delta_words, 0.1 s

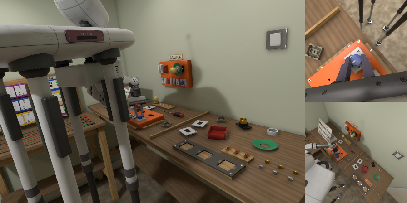R -133 387 1122, 7 88 -46, -99 0 -15, 25. Base. Camera 465, -3 26 96, 99 13 0

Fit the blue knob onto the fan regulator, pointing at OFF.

R right 1 down 10 near 1 tipaway 0 close 12 B500500500
